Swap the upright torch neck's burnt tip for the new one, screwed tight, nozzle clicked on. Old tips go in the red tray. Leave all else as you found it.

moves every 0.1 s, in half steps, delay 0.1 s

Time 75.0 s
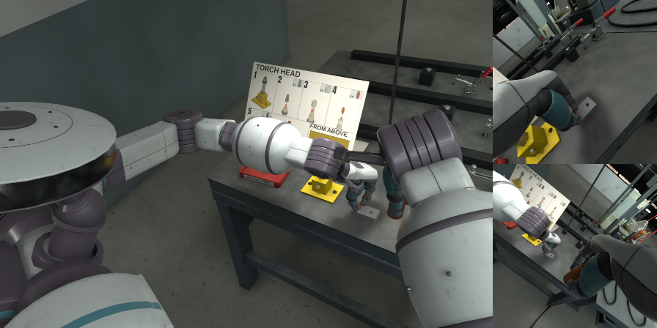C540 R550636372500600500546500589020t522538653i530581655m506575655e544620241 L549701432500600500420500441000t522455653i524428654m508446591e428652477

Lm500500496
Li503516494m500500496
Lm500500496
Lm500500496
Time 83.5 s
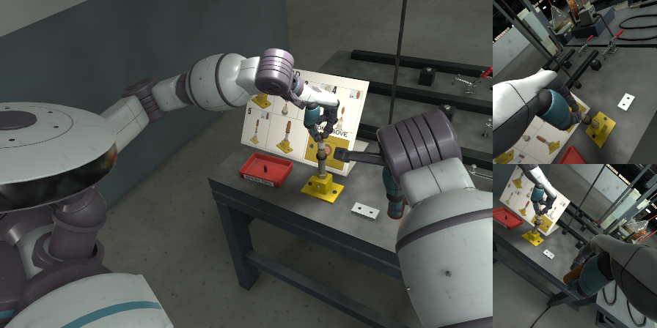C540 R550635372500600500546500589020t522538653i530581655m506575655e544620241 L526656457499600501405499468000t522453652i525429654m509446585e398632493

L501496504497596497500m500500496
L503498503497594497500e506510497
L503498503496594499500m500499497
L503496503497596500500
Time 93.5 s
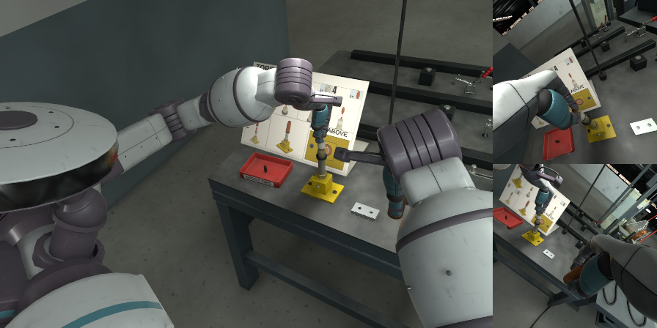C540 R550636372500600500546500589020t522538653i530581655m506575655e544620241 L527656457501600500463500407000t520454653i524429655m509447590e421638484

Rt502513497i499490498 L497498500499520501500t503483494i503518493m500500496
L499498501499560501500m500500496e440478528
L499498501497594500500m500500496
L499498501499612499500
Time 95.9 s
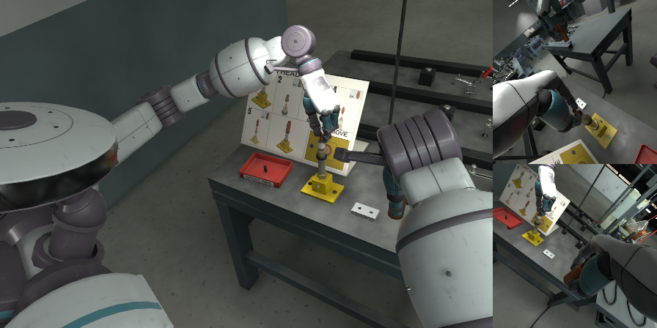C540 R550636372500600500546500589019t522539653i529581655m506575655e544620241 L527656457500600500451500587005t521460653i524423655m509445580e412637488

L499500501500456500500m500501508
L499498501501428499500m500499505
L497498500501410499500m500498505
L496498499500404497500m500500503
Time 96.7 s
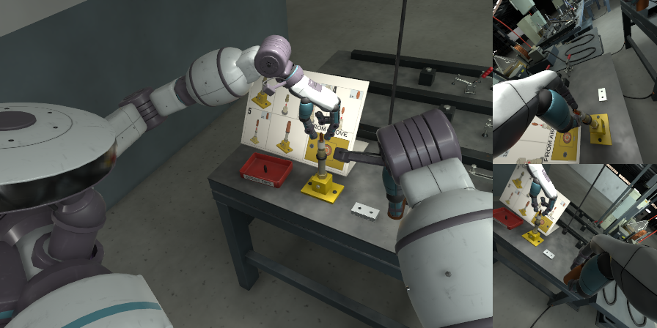C540 R550635371500600500546500589019t522539653i529581655m506575655e544620241 L526655458499600499400499503005t521460653i524423655m509445592e400646490

L500502497503388500500t500496500i500505500
L500498497503390500500i501505500
L500496497504412501500t500496500
L500500497504434501500t500496500i500500499
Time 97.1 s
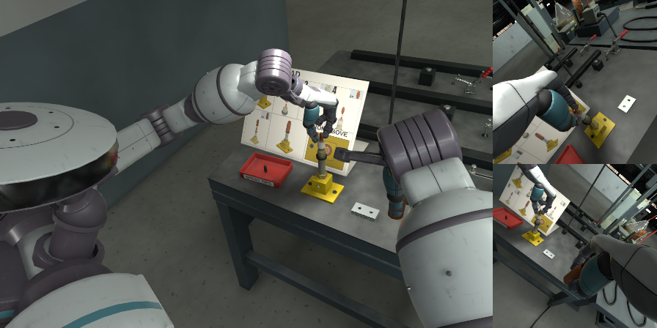C540 R550635372500600500546500589019t522539653i529581655m506575655e544620241 L526656457501600498424500435000t521457653i524427655m509445593e412652484

L500500497503446503500t500496500
L500500497503450503500t501496499i501507499m500500499e545474488
L501500496503454503500t501490496i502514496m500501496e528426508
L501498499501460501500t502485494i503521493e514398520
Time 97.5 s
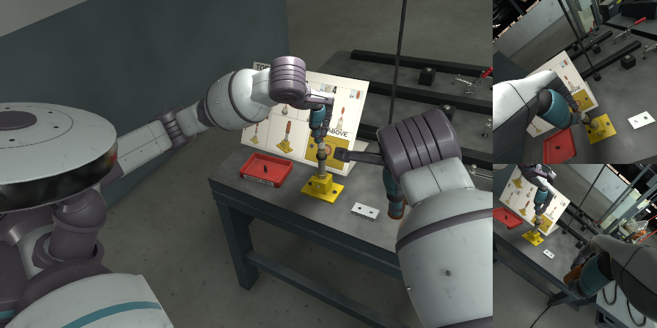C540 R550636372500600500546500589019t522539653i529581655m506575655e544620241 L526655457501600499453500412000t521454653i524428655m509445592e420646482

Rt501511497i500488496 L499498499501476501500t503484494m500500496e502402521
L499498499500504500500m500500496e483432520
L500498500499540501500m500500496e457464525
L499498501499580501500i503518493m500500496
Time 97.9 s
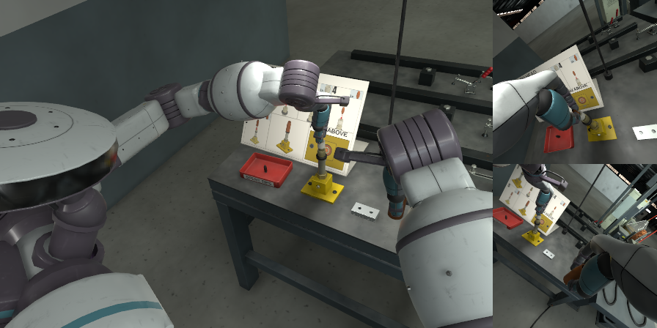C540 R550636372500600500546500589019t521538653i530581655m506575655e544620241 L526656457500600501462501408000t520454652i524430655m509446586e417632487

L499498501497604500500t504484494m500500496
L499498501499612499500e401506530
L499498501497608497500m500500496
L499496501497602497500
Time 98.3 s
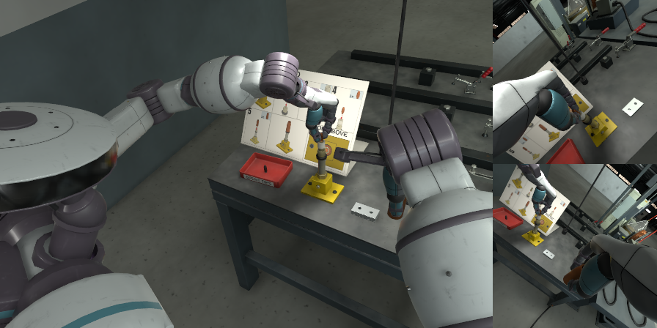C540 R550635372500600500546500589019t521538653i530581655m506575655e544620241 L527656457499600501412499453000t520454652i524430655m509446582e401632492

L499498501497596497500
L500496503497594497500m500499499
L501496501496594499500e501508499
L501498501497594500500
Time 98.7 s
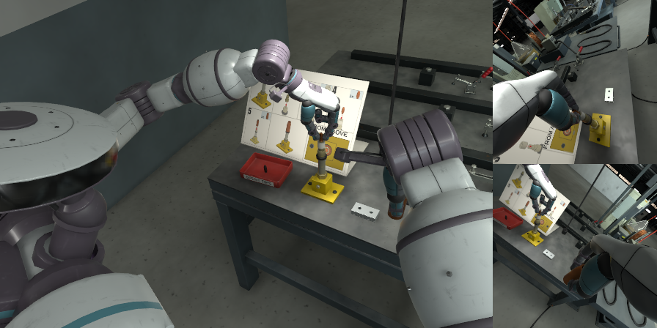C540 R550636371500600500546500589019t521538653i530581655m506575655e544620241 L527656457500600501401499517000t521454652i524430655m509445579e397635493

L501496501497596500500
L501496501497600500500
L501498501497590500500t502491498i502510497e575518475
L500496500500564500500t500499500i500501500
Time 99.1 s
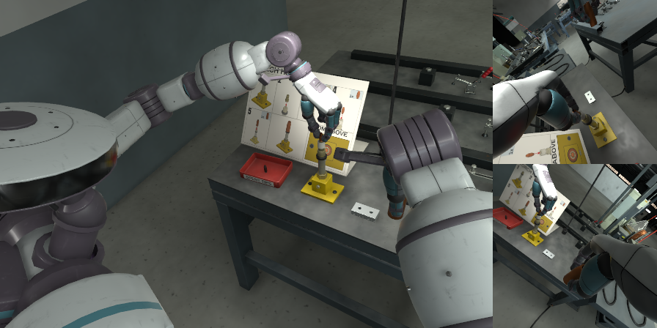C540 R550636372500600500546500589019t521538653i530581655m506575655e544620241 L527656457500600500432500574000t521454652i524430655m509445579e408637489

Lt499500500i500499500
L500498500500494500500t500500499
L499500501499460501500t500501499i500500499
L499500501499428501500
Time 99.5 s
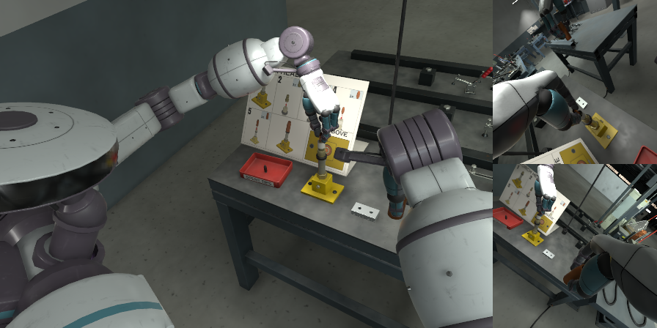C540 R550636372500600500546500589019t521538653i530581655m506575655e544621241 L527656457500600500443500582000t521456652i524428655m509445579e409638489

L499498501501410501500t500503500i499497500
L497498500501404499500
L496498499501406499500i500497500e455510509
L497502497500404497500m500501503e489550492
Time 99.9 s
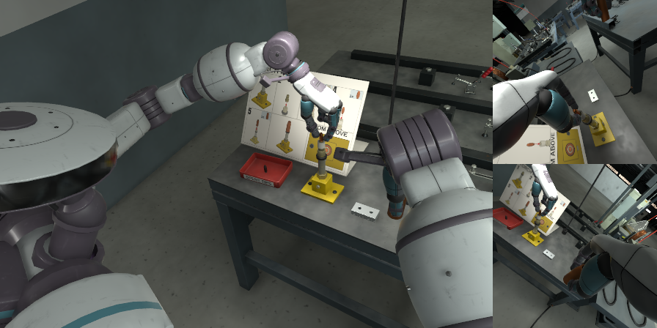C540 R550635372500600500546500589019t521538653i530581655m506575655e544621241 L527656458499600500406499535003t520458652i524425655m509445579e398638492

L500502497501398499500t501501501i500499500m500501506e526588473
L501502499501392499500t501500501i500502500m500501513e552584464
L500500497503388500500t501497501i500504500
L500500497504392501500t500496500i500504500
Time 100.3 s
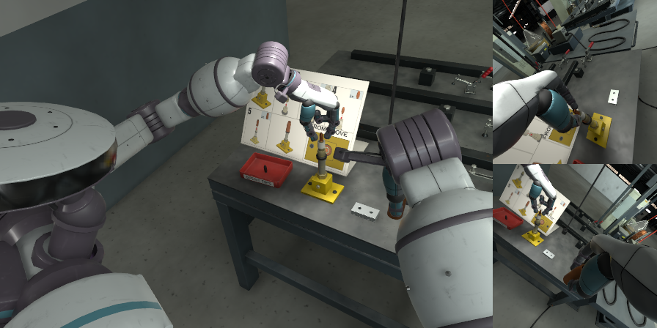C540 R550636372500600500546500589019t521538653i530581655m506575655e544620241 L527656458500600498406499466003t521459653i524425655m509446589e406651486

L499498496504412501500t500495500i500504500
L500500497504434501500t500495500i500499500
L499500499504446501500t501496499i501505499
L500500497503450503500t502490496i502512496m500500497e544474489
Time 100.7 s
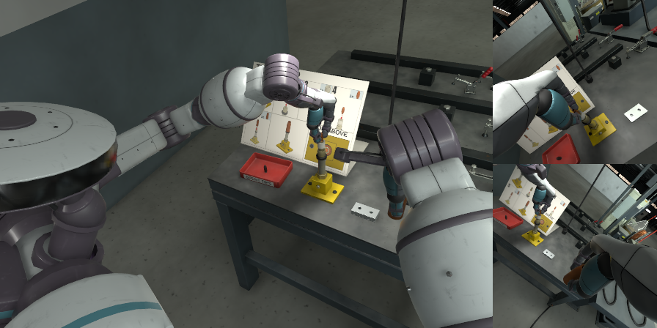C540 R550636372500600500546500589019t521538653i530581655m506575655e544620241 L526656457501600499439500421000t521455654i524426655m509446592e417652482

L501500496501452501500t502483493i503518493m500501496e527430509
Rt503511497i499490497 L501498499501460501500m500500496e517396520
L499498499501476501500t504484495i503517494m500500496e502402521
L499496499500504503500m500500496e483432520
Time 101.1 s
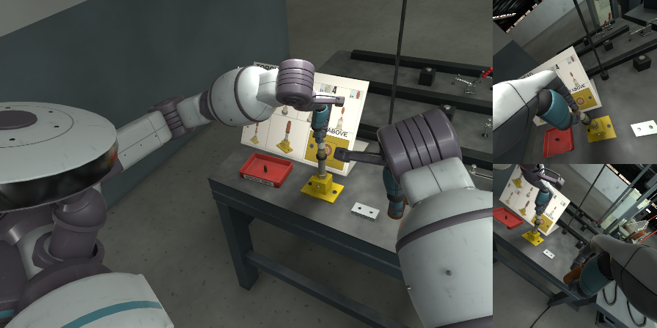C540 R550636372500600500546500589020t522538653i530581655m506575655e544620241 L527656457501600500465500406000t519453652i524429654m509446588e420636485

L499496501499540501500m500500496e458464523
L500498503499580501500m500500496
L499498501499604499500e403502534
L499498501497610497500m500500496
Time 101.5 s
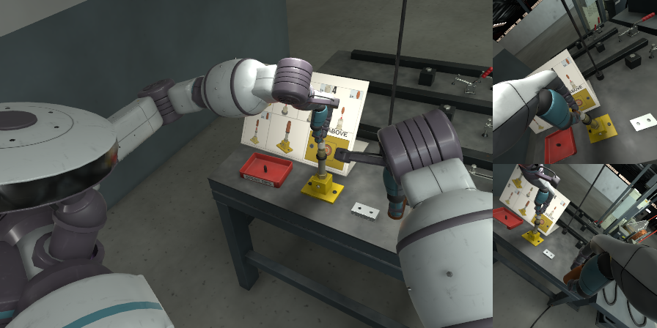C540 R550636372500600500546500589020t522538653i529581655m506575655e544621241 L526656457499600501436500424000t520453653i525429654m509446583e408632490

L499498501497608497500
L500498503497602497500e439510514
L500498503497596497500m500498499
L500498503496594499500
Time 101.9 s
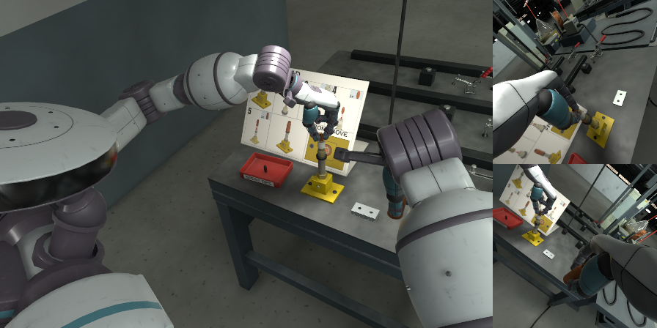C540 R550636372500600500546500589020t522538653i529581655m506575655e544621241 L527656457499600501401499485000t520453653i525429655m509446580e397633493

L501498501496594499500
L501498501496594499500
L503498500499596499500e546510486
L503498500499598499500
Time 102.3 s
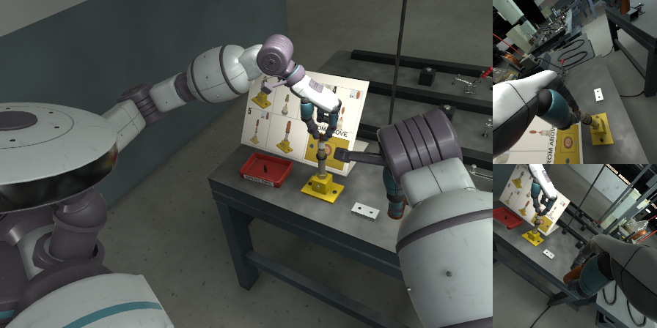C540 R550636372500600500546500589020t522538653i529581655m506575655e544621241 L527656458500600500412500547000t520453653i525429655m509444579e401636491

Rt501511497i500489497 L503498500499588501500t502491497i501509497e575514475
L503498500499564501500t500499500i500501500
L501498499499538501500t500501500i500499500
hold
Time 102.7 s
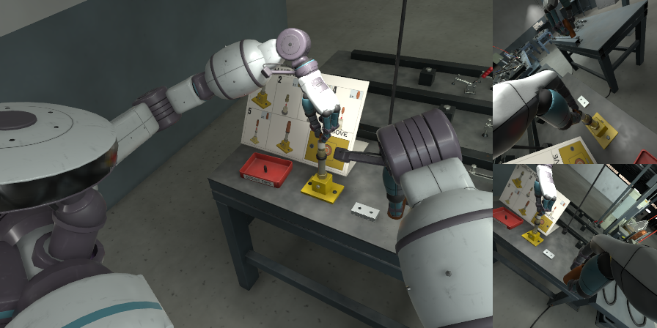C540 R550636372500600500546500589020t522538653i530581655m506575655e544620241 L527656457501600500448501585000t521455653i524428655m509444579e412638488

Lt499500499i500499499
Li500499500
Lt500503500i500496500
L500500500501498501500t500503500
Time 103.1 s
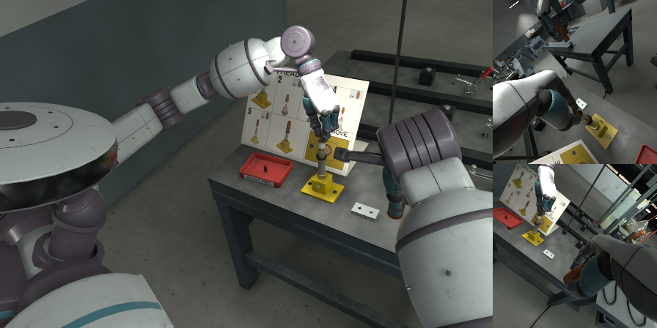C540 R550636372500600500546500589020t522538653i530581655m506575655e544620241 L527656457500600500451501587001t520456653i524427655m509444579e413638487

L500500500500486500500t500503500i500499500
L499500501500470500500i499500500m500501505
L497500503500442500500t501502500i499500500m500502509
L496500501500418500500m500501508e431492522
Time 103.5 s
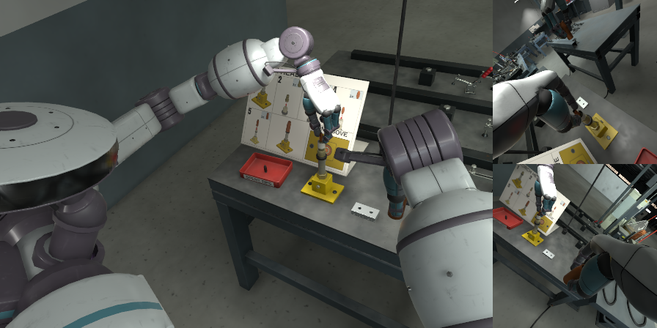C540 R550636372500600500546500589020t522538653i530581655m506575655e544620241 L527656458500600500439500580004t520460653i524424655m509445582e408638489

L497500500500404500500i500499500m499499505
L497498497501404499500m499500503e447496515
L499498496500406497500m500500503e476534499
L500500497500402497500m500500503e510574481
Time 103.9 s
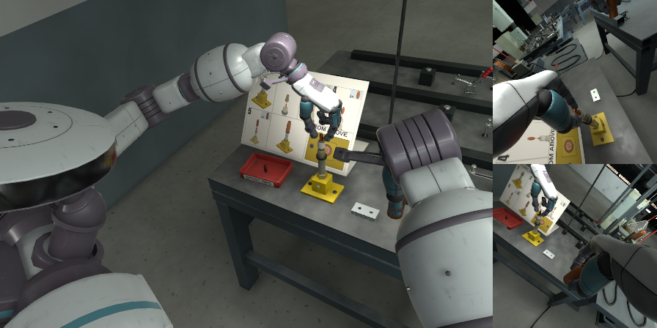C540 R550635371500600500546500589020t522538653i530581655m506575655e544621241 L526656457499600500404499528006t521461653i524423655m508446590e398639492

L500502500501396499500m500500503e542594465
L499502499503390500500t500497500i500503500
L500500497503386500500i500504500
L500498497504400501500t500497500i500504500
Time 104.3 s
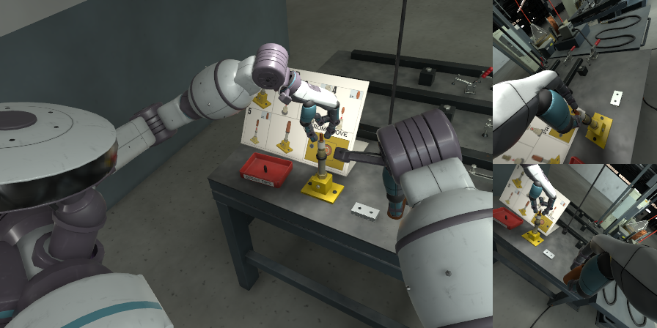C540 R550636372500600500546500589020t522538653i530581655m506575655e544620241 L526656457500600498409499458004t521459653i524425655m508446593e407651486

L499500496504424501500t500497500i500504500
L499500499503442503500i500499500
L499500499503448503500t500497501i500499500
L501500496503450503500t500497501e540454497
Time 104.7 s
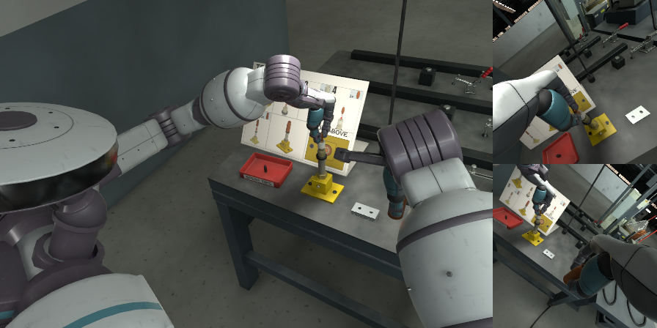C540 R550636372500600500546500589020t522538653i530581655m506575655e544620241 L526656457501600499442499418000t521456653i524426655m508446593e418652482

L501500496503456503500t500496500e523412514
L500498500503464503500t500494500e509394522
L499498501501490501500t500496499i500503499e490416521
L500498503500520500500t501490497i502511497m500500497
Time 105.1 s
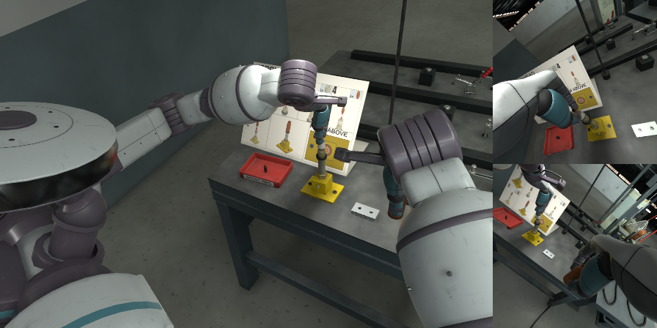C540 R550636371500600500546500589020t522538653i530581655m506575655e544620241 L526656457500600500467500406000t521453654i524425655m508446593e420635485

L499498504497560500500t502484493i503517494m500501496e435480529
L500500503497594500500t502480493i503518494m500500496
L499498504499612499500t503481493m500500496e397500534
L500498503499612499500m500500496
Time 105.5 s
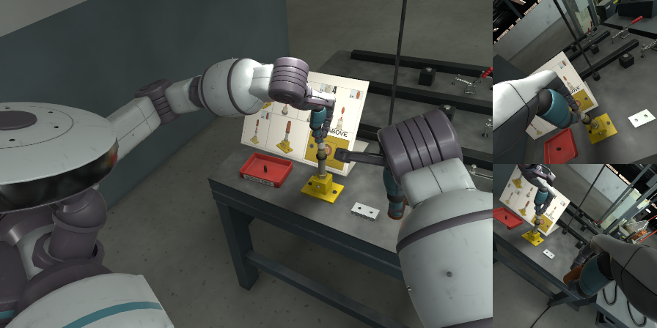C540 R550636372500600500546500589020t522538653i530581655m506575655e544620241 L526656457499600501429499430000t521453653i524429654m508446589e406632491

L500498503497606497500m500500496
L501498504497600497500m500500496
L501498504497596497500e470510505
L501498501497594497500m500500496
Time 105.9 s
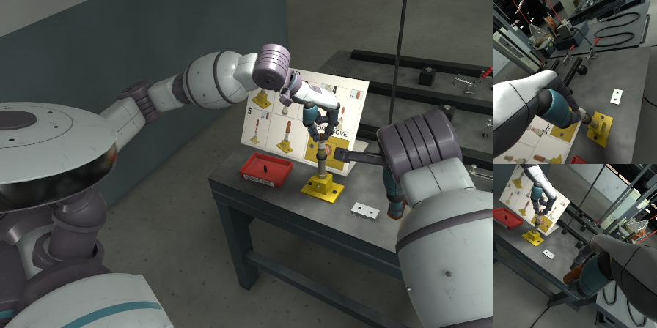C540 R550636372500600500546500589020t522538653i530581655m506575655e544620241 L526656457499600501400499493000t521453653i524429655m509446583e396634493

L503498503497594497500
L503498503496594499500
L504498501497598500500m500499498
L503498500499598499500t502484494i502513495
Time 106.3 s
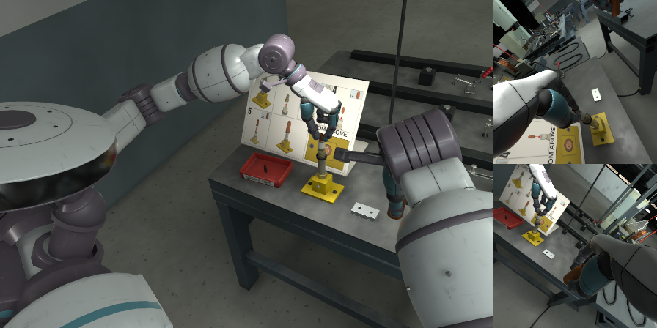C540 R550636372500600500546500589020t522538653i530581655m506575655e544620241 L527656458500600500416500554000t521453653i524428655m509446580e402636491

L503498500499578499500t501494498i501505498m500499500
L503498500499548501500t500501500i500499500m500501501
L503496500499512501500
L501498499500480500500
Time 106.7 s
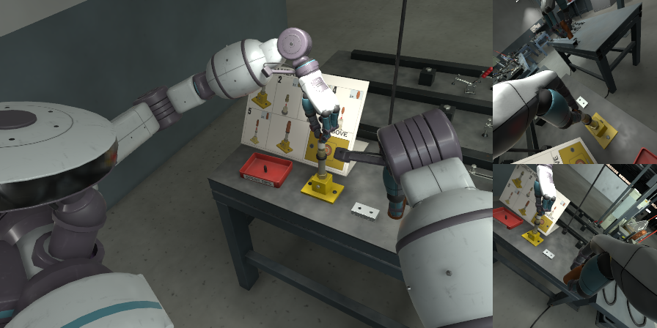C540 R550636372500600500546500589020t522538653i530581655m506575655e544620241 L527656458500600500448500585000t522454654i524427655m509445580e411637488

L499498501500444500500t499500500i500499500
L497498500501416501500t500502500i500497500
L497498500501404499500t500506499i499495500m500500503
L497500497501406499500i499495500m500500505e448500514
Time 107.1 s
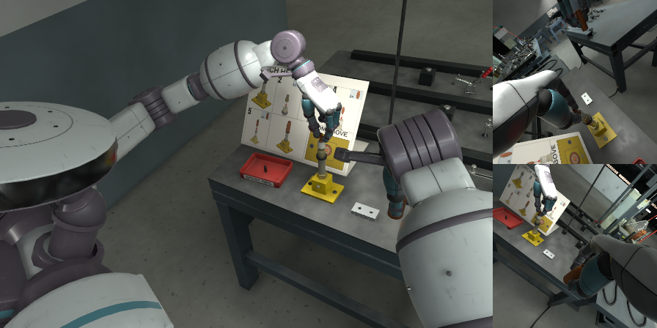C540 R550636372500600500546500589020t522538653i530581655m506575655e544620241 L527656458499600500418499557001t521456654i524425655m509446580e401637491

L499502499500408497500i499498500e475534500
L500502497501402499500t500501500i500501500m500500508e510574481
L499502499501394499500i500501500m500500508e542596465
L499500499503390500500t500496500i500503500
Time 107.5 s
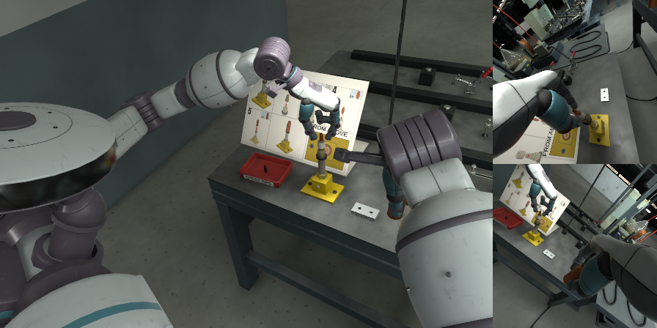C540 R550635372500600500546500589020t522538653i530581655m506575655e544620241 L527656457499600499400499494007t521461653i523422655m509446589e401648489

L499502499503386500500i500504500
L500498497504400501500t500496500i501505500
L500498494504424501500t500497500i501505500
L500500497504442501500t500497500i500503500
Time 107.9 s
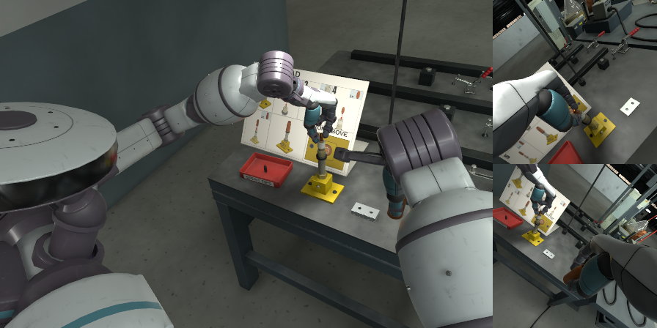C540 R550635371500600500546500589020t522538653i530581655m506575655e544620241 L526656457501600498429499430001t521457653i524426655m509446592e413651484

L500500500503450503500t500497501i500500499
L500500497503452503500t500499500e538454498
L500500497503456503500t500496498i501507498e521412515
L499498501503464503500t501489496i502515496m500500496e509394522
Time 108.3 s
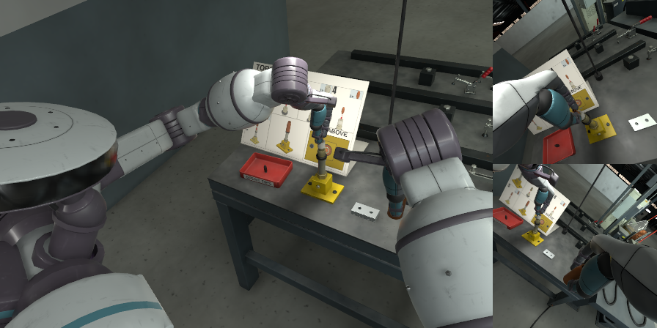C540 R550636372500600500546500589020t522538653i530581655m506575655e544621241 L527656457501600500457500410000t521455653i524426654m509446592e420644483

L499498501500490503500t502483494i503520494e492416520
L500498500499520501500i503518494m500500496
L497498500497562500500m500500496e437480528
L497500500499596499500t502483494m500500496
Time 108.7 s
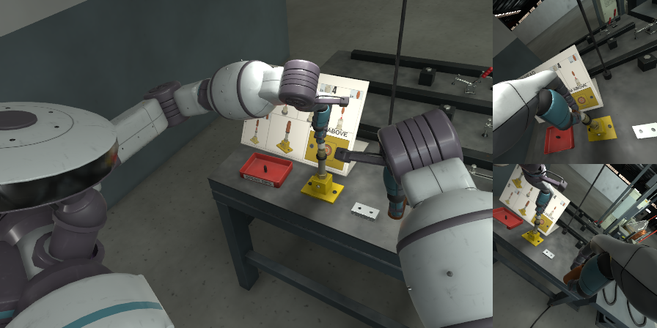C540 R550636372500600500546500589020t522538653i530581655m506575655e544620241 L527656457500600500458500409000t521454653i524430655m509446588e415632487

L497498503499612499500m500500496
L499498501499610499500m500500496e411508526
Rt500511498m501498499 L499498501497604497500
L499498501497600497500m500500496
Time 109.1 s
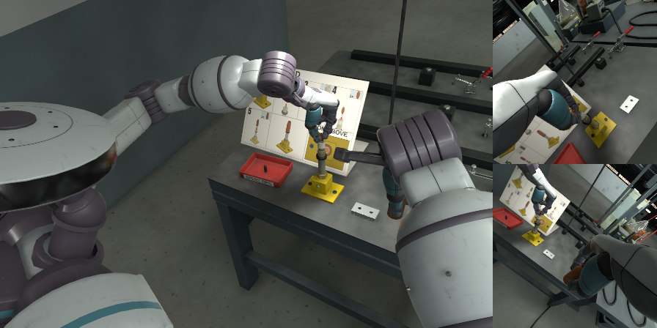C540 R550636372500600500546500589020t522538653i530581655m506575655e544621241 L527656457499600501408499460000t521454653i524430655m509445582e399633492

L500498503497596497500
L500498503497594497500
L500498503496594499500m500499499e513508496
L501498501497596500500
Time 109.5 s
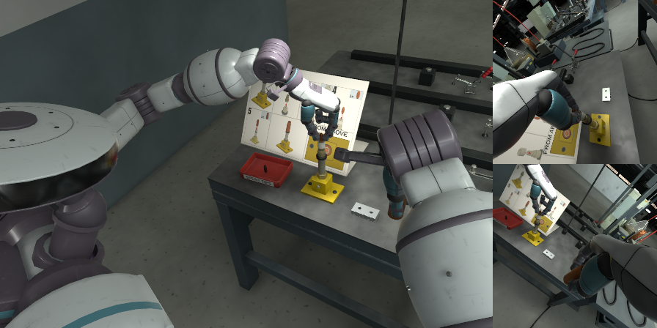C540 R550636371500600500546500589020t521538653i530580655m506575655e544620241 L527656457500600501403500524000t521454653i524430655m509445579e397635492

L503498503499598499500
Rt502512497 L503498503499598499500t502487496i502514495e575522475
L501498501497578500500t501495498i501505498
L501498501499550501500t499500500i500499500
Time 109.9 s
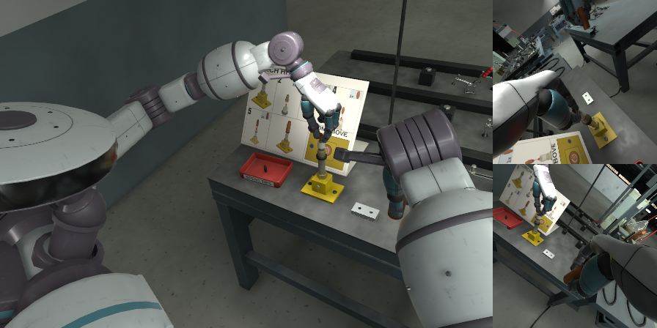C540 R550635371500600500546500589020t521538653i530580655m506575655e544620241 L527656457501600500438500578000t522454653i524430655m509445579e409638489

L501498501501524501500t499500500
Lt499501500
L500498500500504500500i500500499
Lt500502500i500498500
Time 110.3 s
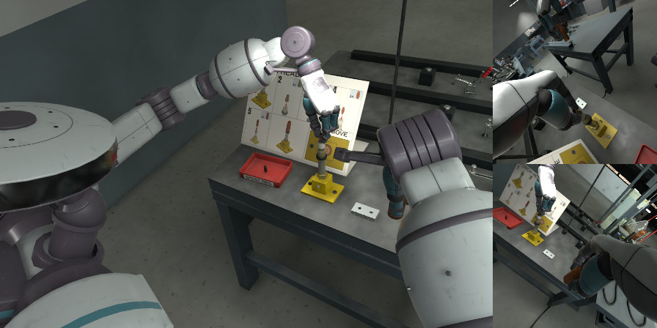C540 R550635372500600500546500589020t521538653i530580655m506575655e544620241 L527656457500600500451500587000t522456653i524427655m509444579e412638488

Lt500504500i500496500
Rt503512497i499490497 Lt500503500i499497500
L500500500500492500500m500501505
L500500500500478500500t500501500
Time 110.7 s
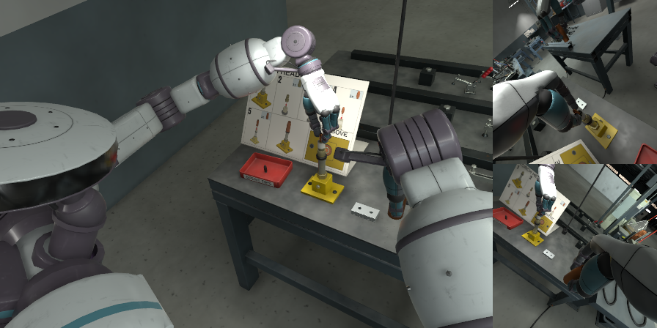C540 R550636372500600500546500589020t521537653i530580655m506575655e544620241 L527656457500600500451500587005t521459653i524424655m509445579e412638488

L499500501500456500500i500499500m500501509
L499500501500428500500
L497500500500410500500t500501500m500499505
L496500499501404499500m500500503
